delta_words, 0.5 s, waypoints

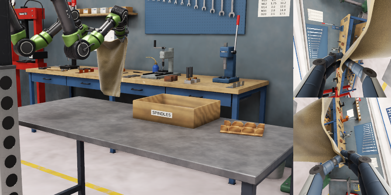R -136 15 2255, 11 24 97, 15 -96 22, 0, tips 0 -7 145, 12 4 147, -12 5 148. L -329 23 2394, 57 28 77, -15 96 -23, 0, tips 0 10 145, 12 -6 148, -12 -5 148. Base. Camera 458, 0 17 99, 100 0 0

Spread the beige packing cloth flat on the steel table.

R right 3 down 1 near 2 cw 1 open 1t500524487i500481490m500479489 L up 4 ccw 1t500477488i500520490m500520490 B500500500
